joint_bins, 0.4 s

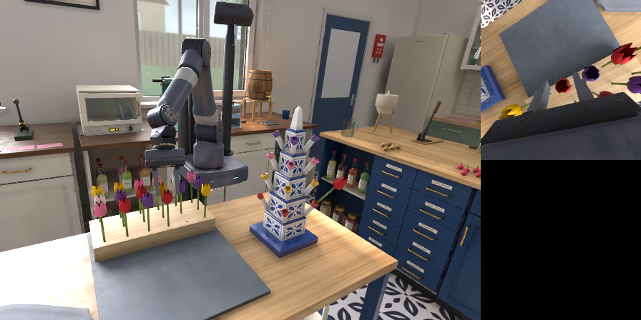R joints 43 31 90 26 36 -49, 485 -322 178, 49 -10 -87, -21 -98 0, 45. Torso joints 584. Base. Camera 1230 -529 553, -81 49 -34, 50 86 5

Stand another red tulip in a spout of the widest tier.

128 137 133 138 116 116 104 128 128 128 128
